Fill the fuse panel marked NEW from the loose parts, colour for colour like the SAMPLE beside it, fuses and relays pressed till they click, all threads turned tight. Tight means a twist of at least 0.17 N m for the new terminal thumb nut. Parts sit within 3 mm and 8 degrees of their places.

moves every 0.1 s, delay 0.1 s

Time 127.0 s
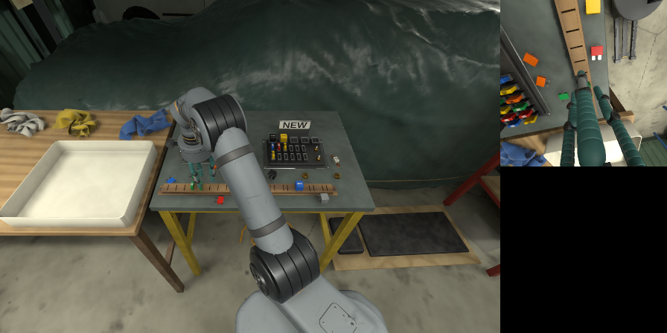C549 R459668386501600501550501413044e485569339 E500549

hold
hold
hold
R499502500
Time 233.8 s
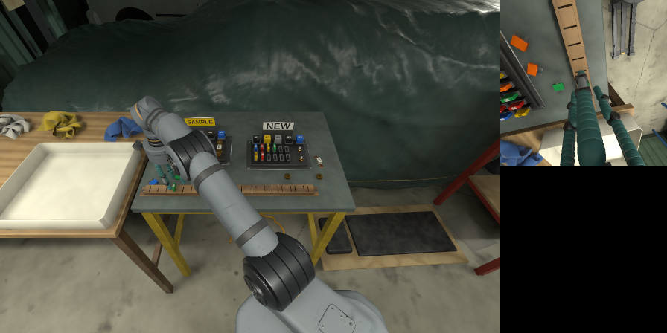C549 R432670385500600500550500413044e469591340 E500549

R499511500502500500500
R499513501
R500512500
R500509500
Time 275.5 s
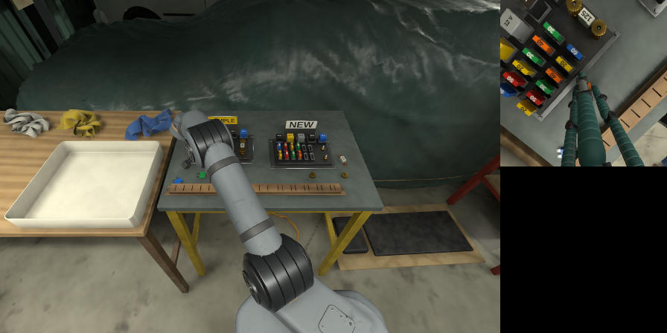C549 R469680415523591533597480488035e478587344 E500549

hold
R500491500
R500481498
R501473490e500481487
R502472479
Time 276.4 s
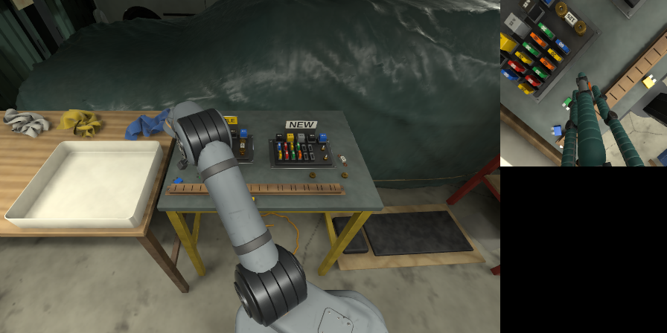C549 R470668402522591535597481488035e478572332 E500549

R503510467
R502509481
R501505492
hold
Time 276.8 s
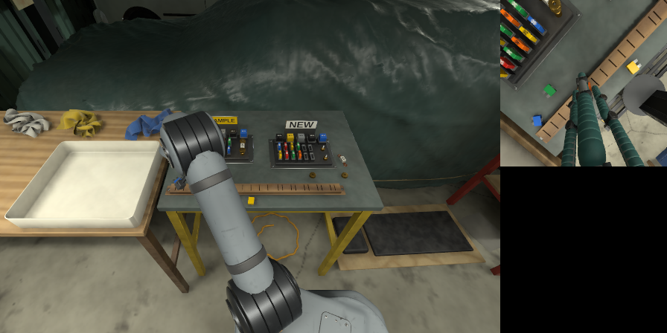C549 R471672387524591535597479488035e476567323 E500549

R500500499
hold
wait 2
R499501500
R499503500501499500500
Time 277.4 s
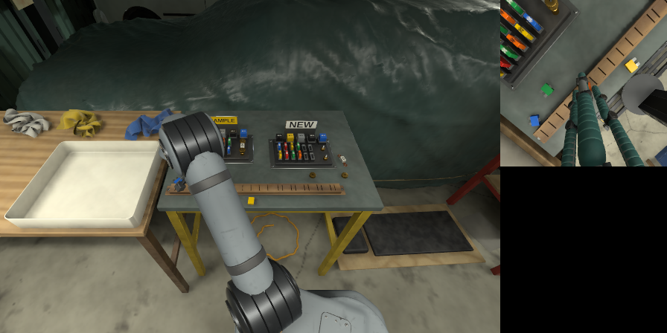C549 R471672387524591534597479488035e476567322 E500549

R499504500
R499504499
R500504500
R501503500
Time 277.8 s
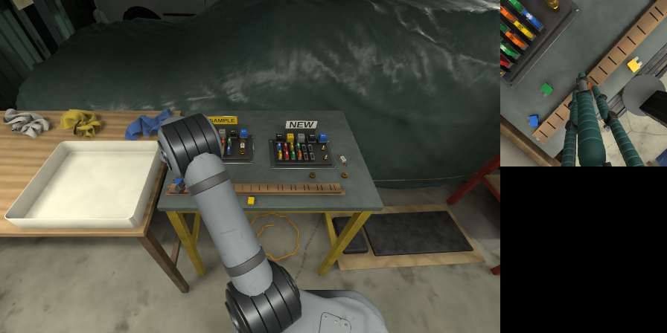C549 R471674386524590535597479488035e476568322 E500549

R501502500
R500502500
R500503500
R500503500
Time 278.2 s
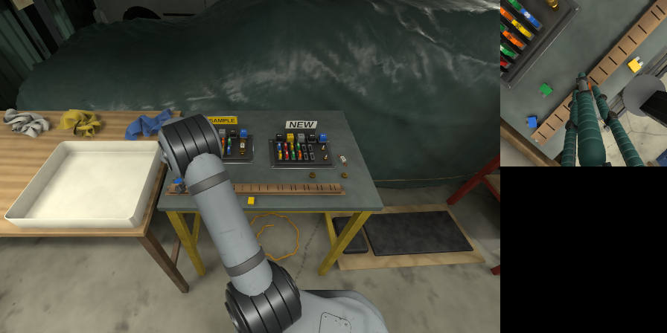C549 R471675387524590535597479488035e475568323 E500549

R500502500
R500500500
hold
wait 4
R500500500500500500509
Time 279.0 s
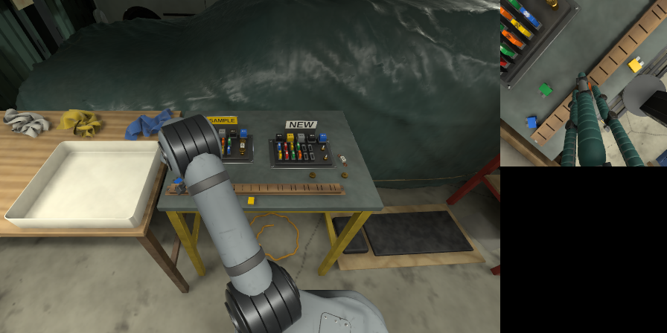C549 R471675386524590535597479488035e475569323 E500549

hold
hold
hold
R499498500500501500500
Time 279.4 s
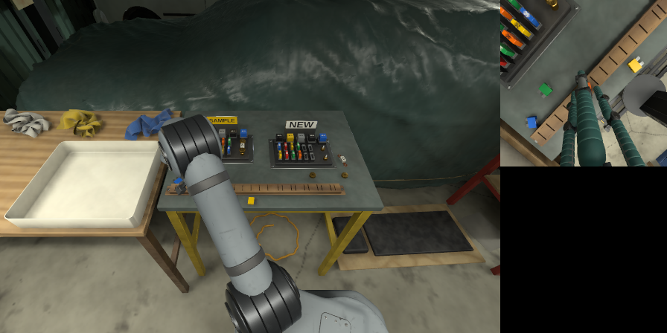C549 R471675386524590535597479488044e475569323 E500549

R498494498500505502500
R498490497500511505500
R499490497500520511500
R500494499499529515500
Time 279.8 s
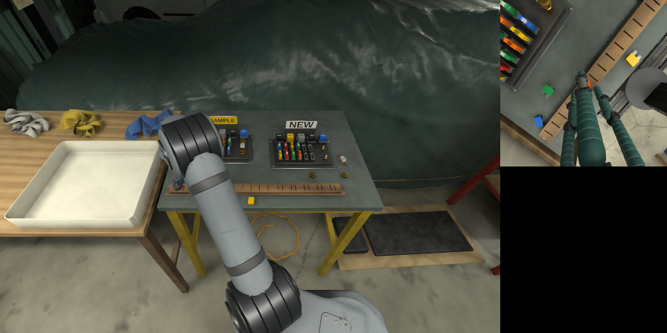C549 R470672386523592533596484477044e476567322 E500549

R500497501498535516500
R500499501497538516500
R500499501496540516500
R502498502495541514500
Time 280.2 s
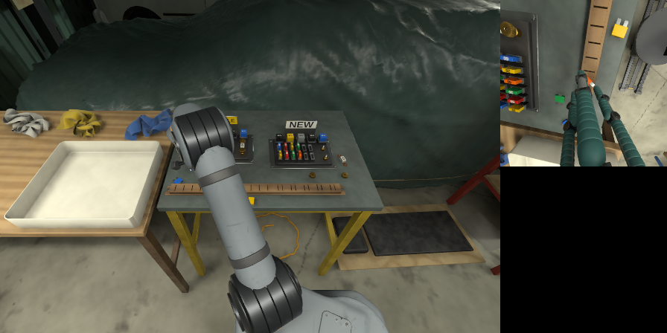C549 R470671385514597520572504431044e481566326 E500549

R501498502493541513500
R500499501493540511500
R501499501492541509500
R501499501491541508500
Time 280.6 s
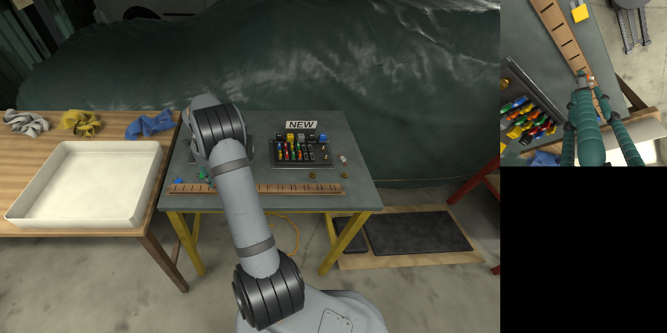C549 R471670386504600505518504402044e486569333 E500549

R501499502490541506500
R501499502489541505500
R501500501487541503500
R501499501486540502500
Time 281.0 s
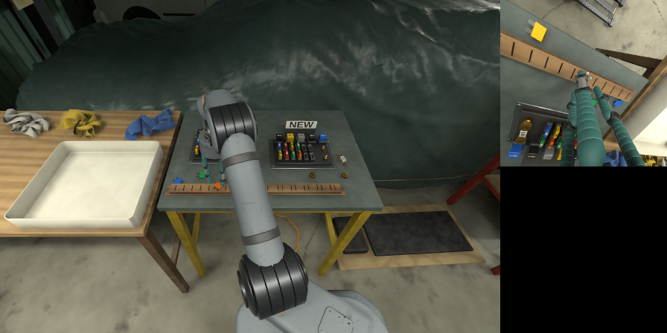C549 R471669387493599490457488410044e491574341 E500549

R501499502486540500500
R501499502485540498500
R501500501483540497500
R501500502483538496500
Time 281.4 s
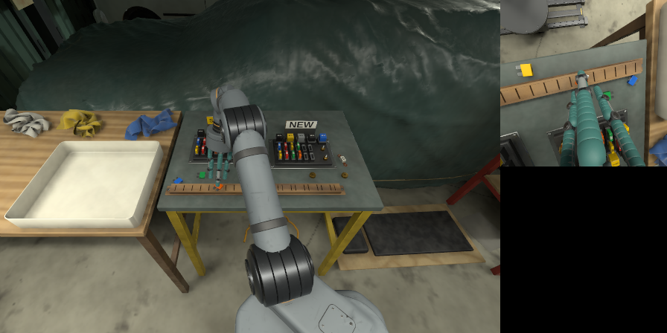C549 R472669387483595475415473455044e497581350 E500549

R501500502483535495500
R500499501485530495500
R500500500489520496500
R500500500494511498500
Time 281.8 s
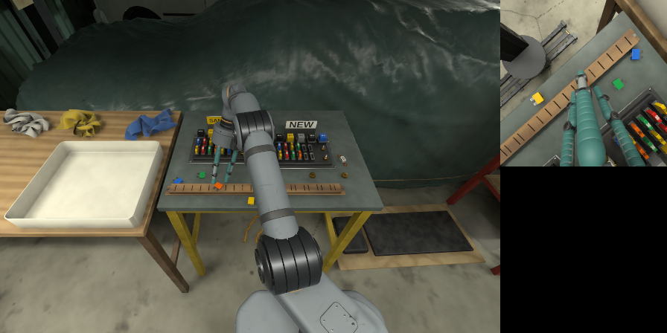C549 R472669388475589463403475506044e502590358 E500549

hold
hold
R500500500500500500500
hold
hold
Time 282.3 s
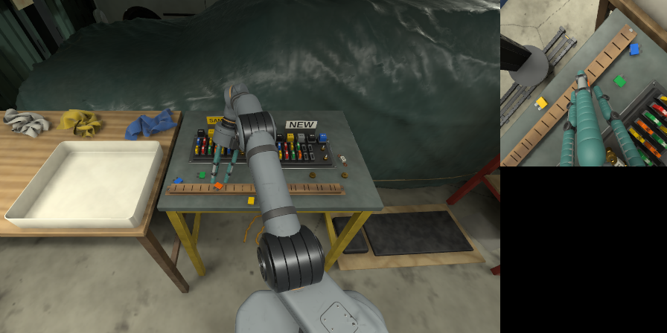C549 R472669388473588462404477514044e504592360 E500549

R501503500
R501507499500499500500
R500511497
R498513496
R497511496
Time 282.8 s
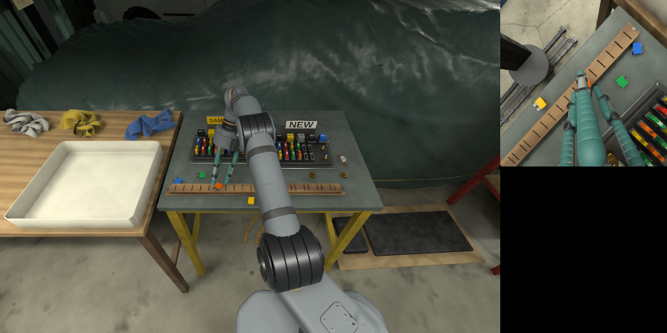C549 R472672387474588461404477513044e503593360 E500549

R498508497
R500505499
R500503500
hold
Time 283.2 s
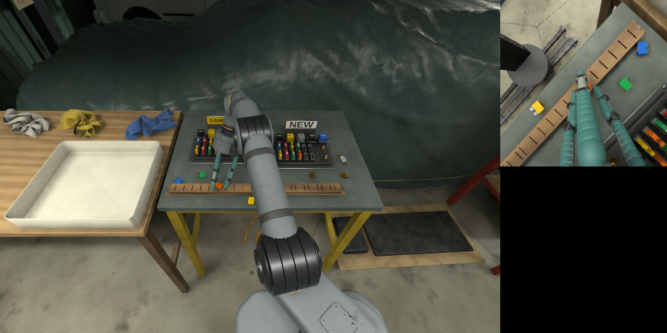C549 R471675386473588462404477513044e502594359 E500549

hold
R500500500500500500489
hold
hold
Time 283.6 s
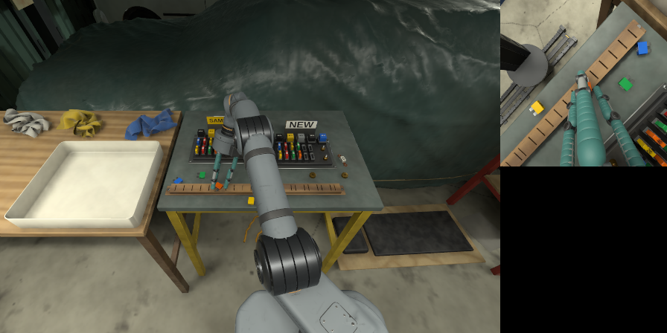C549 R471676386474588462404477513042e502595359 E500549

hold
hold
hold
R500494500
R501489500500499501500
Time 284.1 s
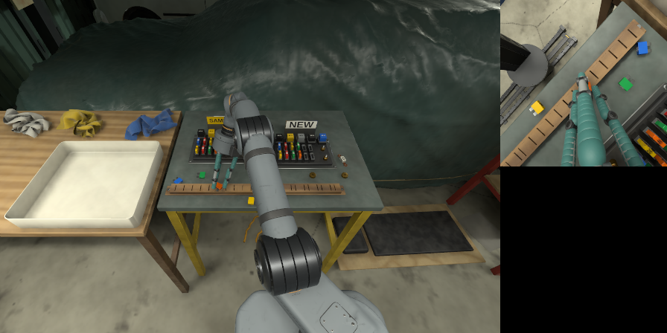C549 R471676386473588462404477513035e502595359 E500549

R505489504502493502500
R510493508506486504500
R515497512511480504500
R518498514516476502500e497484489
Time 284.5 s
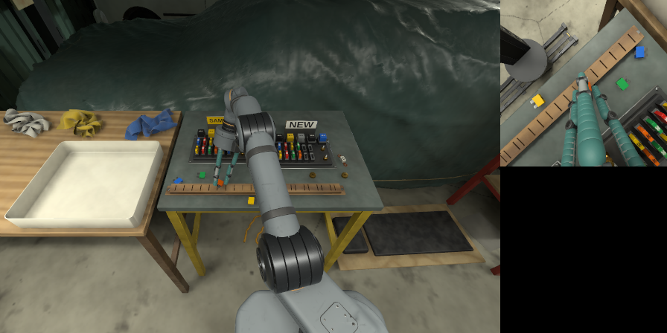C549 R473672388475589463404473502035e504592359 E500549

R515498512519477497500e488477477
R512500508521481493500e482471467
R508504505520485491500e480474465
R507507505518487490500e480483468
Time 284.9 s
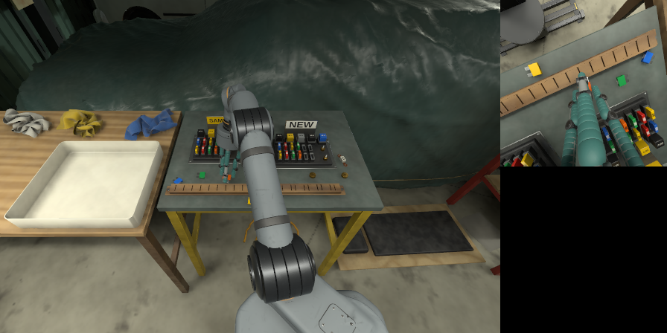C549 R480671393487597481408481465035e500583351 E500549

R505508504512491492500
R503507502507495495500
R502505501
R500502500501500498500
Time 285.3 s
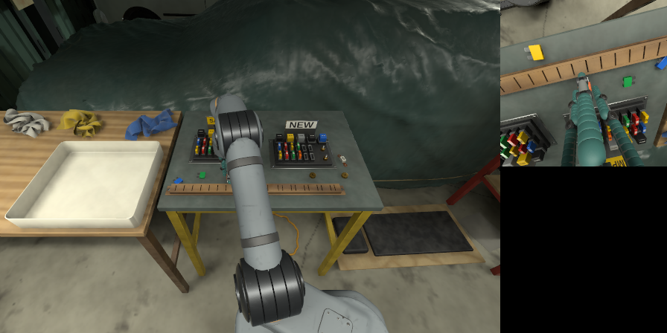C549 R482674394499600499413498450035e494579342 E500549

hold
hold
R500500500
hold
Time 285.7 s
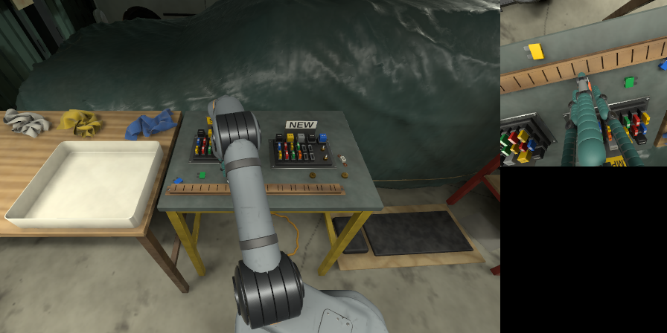C549 R482675394501600500413500450035e493579341 E500549

hold
R500503500501500501500
R501505500
R501504497
R500501494
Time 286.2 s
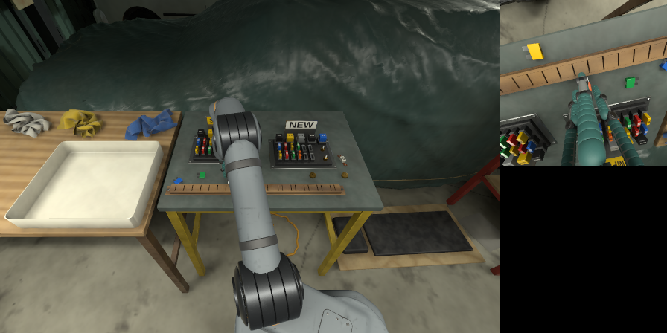C549 R483676394500600501413500450035e494579341 E500549

R500496492
R500493492
R500493489500500500497
R500494488
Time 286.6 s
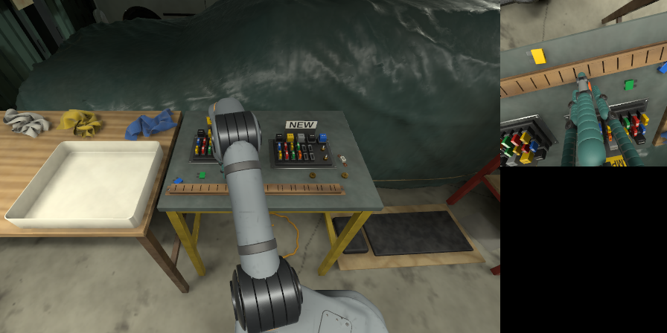C549 R482675391500600501413500450035e493577338 E500549

R499497487
R500499488499500500490
R500499492
hold
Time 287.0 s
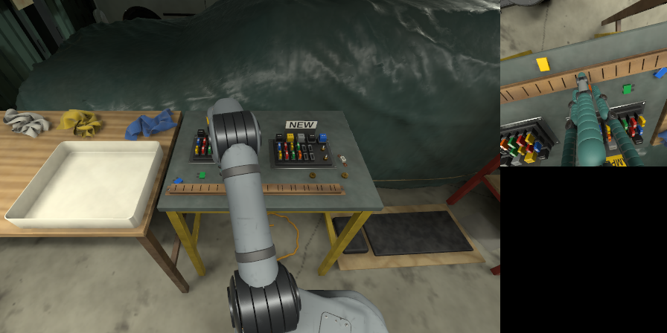C549 R482673387499600502413500450035e493573334 E500549

hold
R500498499
R500491499
R500481501
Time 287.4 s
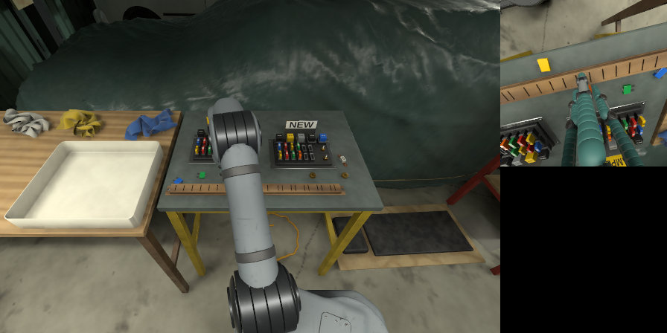C549 R483673386499600501413500450034e493573333 E500549

R504468504500498499500
R510462508500495500500
R523470514500487500500
R536485522501480500500
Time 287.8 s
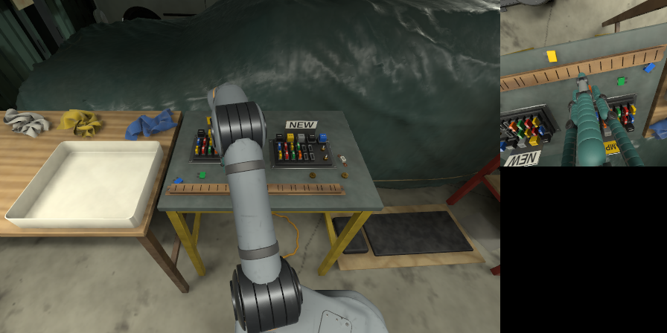C549 R485659389500600501416500445034e495568333 E500549

R545495528501475500500
R550499530501473500500
R552500531502472500500
R552500532503471500500
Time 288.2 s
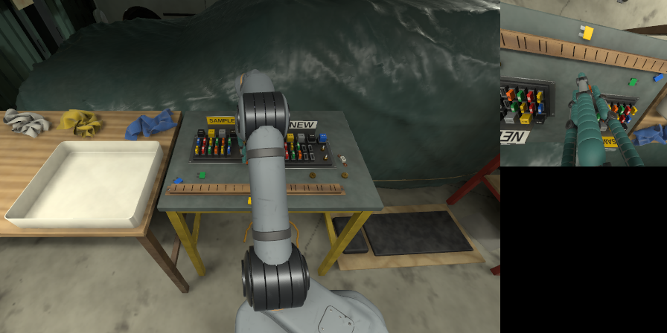C549 R505657400500600502442502418034e506567340 E500549

R552500532503471499500
R551500531503471499500
R551500531503471499500
R552500531503471499500
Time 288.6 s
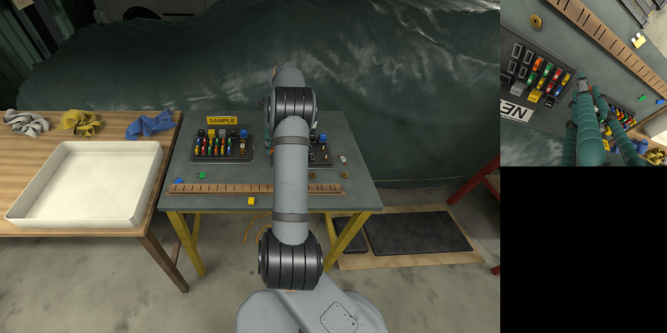C549 R528657413500600505482505402034e521570350 E500549

R552500531503471498500
R552501531503471498500
R549503530503473498500
R545507528503475499500
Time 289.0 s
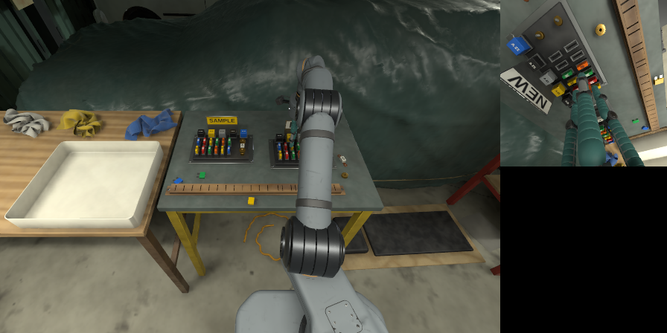C549 R550657426500600508525508403034e538578360 E500549

R534513522502481499500
R522518515502488499500
R509516508501494499500
R501510504
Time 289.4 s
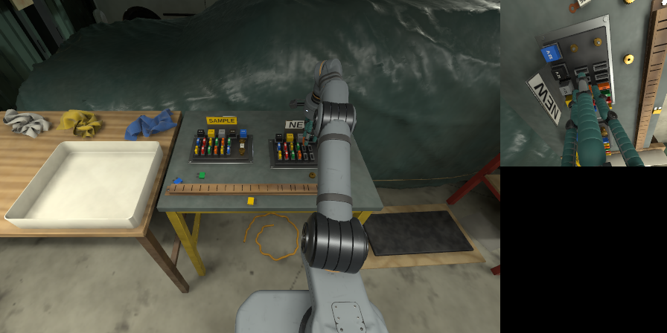C549 R563663433500599510548509413034e552590367 E500549

hold
R501501500501500500500
R501500500
hold
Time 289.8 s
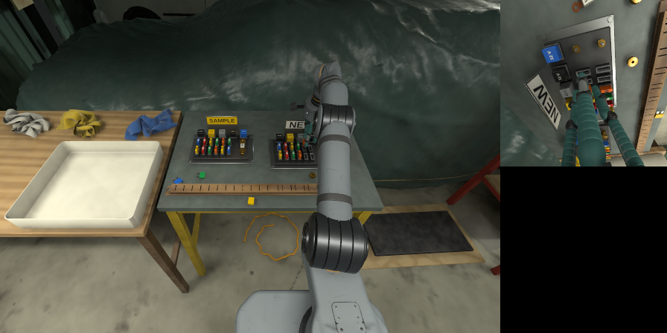C549 R563665434500599511549510413034e553592368 E500549

R499500500
hold
hold
hold
R501501499500500501500
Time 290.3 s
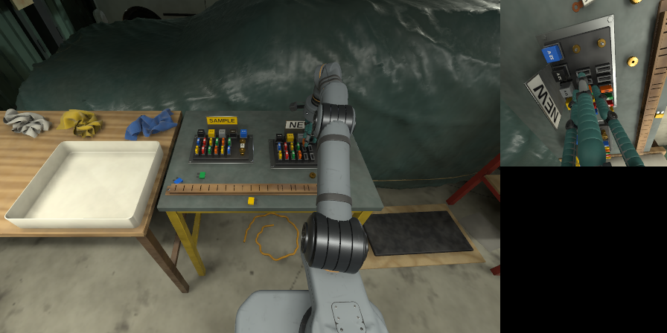C549 R563665434500599511549510413034e553592368 E500549

R502502498
R503503497499499502500
R503503498
R502504499
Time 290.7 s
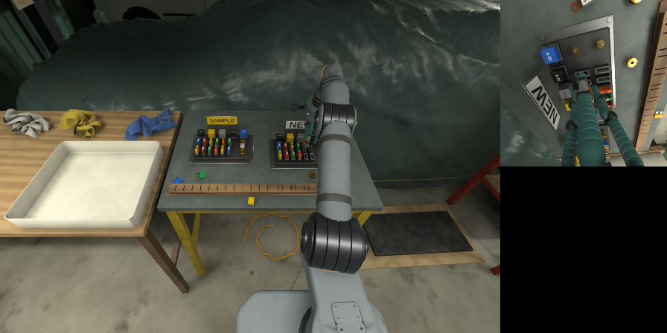C549 R564666433498599511549510413034e554592368 E500549

R500505500
R499505500
R500504501
R502503501
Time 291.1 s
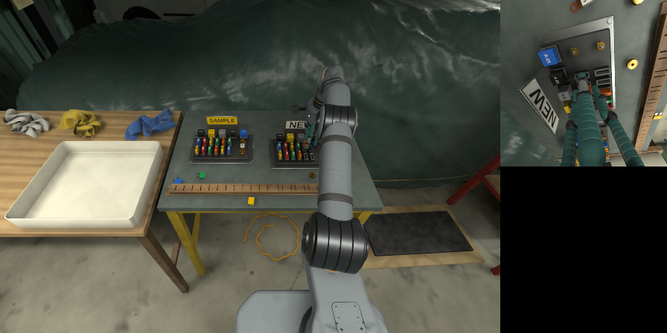C549 R564668433498599510549510414034e554593368 E500549

R501502500500500501500
R499501500
R498501500
R499503500
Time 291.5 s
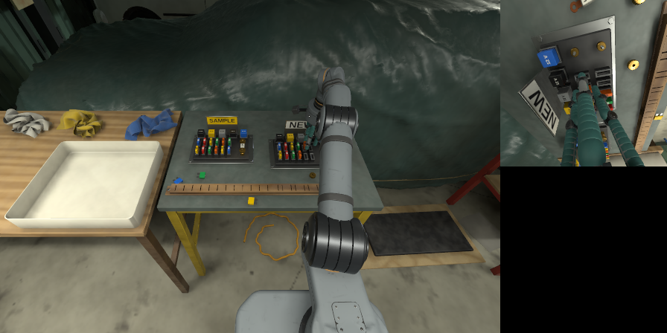C549 R564668433497599510549510413034e555593368 E500549

R500504500
R500506501
R500507501
R499508501
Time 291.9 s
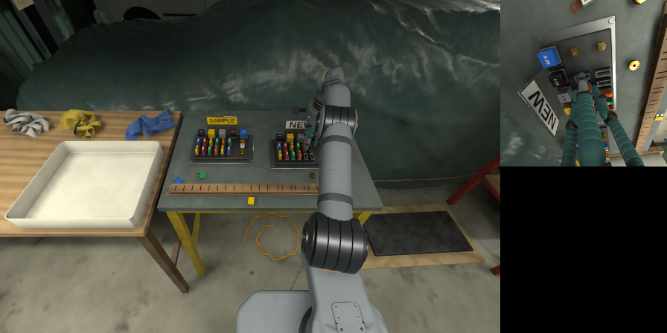C549 R564669434497599511549511413034e555594368 E500549

R499510501
R499511501
R500514501
R500516501
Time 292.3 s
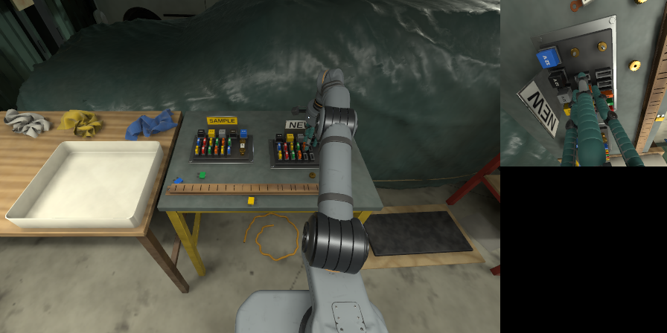C549 R564670434497599511549511414034e555595369 E500549

R499519502
R499521502
R499522502
R499519501
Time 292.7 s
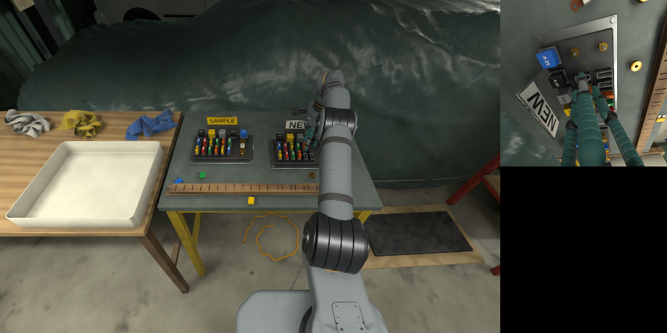C548 R564671435497599512549512414035e555595370 E500549

R500502502500500500500
hold
hold
hold
